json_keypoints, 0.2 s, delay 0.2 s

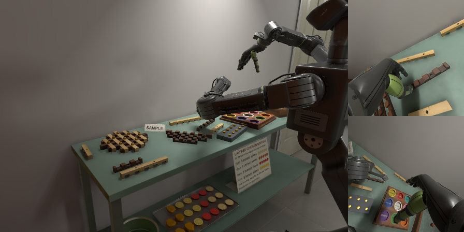R 463 -105 328, 1 0 -100, 100 0 1, 96, tips 15 -12 123, 21 106 124, 4 106 125, -13 107 122, -28 104 102. L 586 89 70, 0 1 -100, -95 -32 -1, 16, tips 15 -25 124, 16 -69 125, 6 -44 74, -10 -40 66, -22 -39 60. Base. Camera -297 968 484, 76 -57 -32, -60 -80 0
{"right": {"points": [462.4, -104.6, 448.2, 405.1, -104.7, 327.9, 521.1, -104.7, 328.5], "thumb": [15.0, -12.0, 123.1], "index": [21.1, 105.6, 124.2], "middle": [4.0, 106.3, 125.3], "ring": [-12.5, 106.7, 121.6], "little": [-28.1, 104.4, 102.2]}, "left": {"points": [586.1, 87.6, 190.0, 569.3, 83.2, 69.9, 603.6, 94.7, 70.2], "thumb": [15.5, -25.0, 123.9], "index": [15.6, -68.6, 124.9], "middle": [6.2, -43.7, 74.0], "ring": [-10.0, -39.9, 65.9], "little": [-21.6, -39.4, 59.7]}, "base": [0.0, 0.0, 0.000]}

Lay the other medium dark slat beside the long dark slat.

{"right": {"points": [462.4, -104.4, 448.1, 405.1, -104.6, 327.8, 521.1, -104.6, 328.5], "thumb": [14.9, -12.0, 123.1]}, "left": {"points": [586.5, 85.7, 188.5, 569.5, 80.9, 68.4, 603.7, 92.8, 68.6], "thumb": [15.6, -24.8, 123.9], "index": [15.5, -68.4, 124.8], "middle": [6.1, -43.3, 73.5], "ring": [-10.1, -39.9, 65.6], "little": [-21.4, -39.4, 59.8]}, "base": [0.0, -0.1, 0.000]}
